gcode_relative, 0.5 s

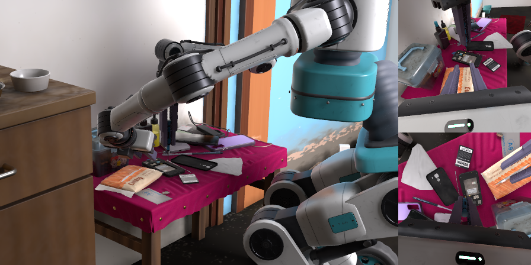R 493 -56 75, 0 0 -100, 78 62 0, 13. L 509 76 80, -1 -82 -57, -100 1 0, 30. Base. Camera -95 1618 706, 27 -91 -32, -96 -29 2

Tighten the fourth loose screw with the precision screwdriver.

T1 G91 G1 X0.0 Y-0.9 Z4.4 A-0.2 B-0.1 C32.1 S0.0
